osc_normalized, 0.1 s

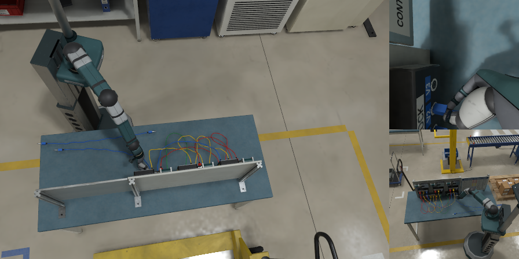R 584 -457 952, 84 -45 -29, -36 -6 -93, 0, tips 13 36 124, 16 56 126, 6 44 69. Base. Camera 748 -864 2802, 3 38 -92, 98 19 11

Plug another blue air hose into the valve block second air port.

[-0.006, 0.008, -0.006, 0.000, 0.000, 0.000, 1.00, -0.004, -0.017, 0.001, -0.001, 0.022, 0.003, 0.000, 0.000, 0.000, 0.000, 0.000, 0.000]
